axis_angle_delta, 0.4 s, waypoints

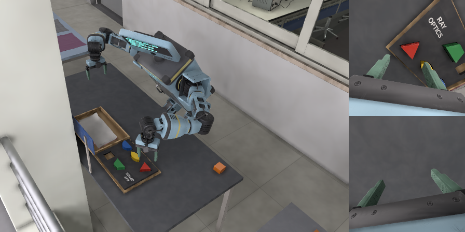R 410 -330 922, 0 1 -100, -100 0 0, 110. L 551 457 910, 1 1 -100, 59 -81 0, 77. Base. Camera 1216 1393 2153, -51 -57 -64, -78 62 6

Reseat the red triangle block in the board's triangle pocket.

right position: 0.0 0.0 0.0; gripper: 11.0
left position: 1.0 0.5 -7.0; rotation: 0.00 0.01 -1.00 6.5
base: 0.0 0.0 0.0
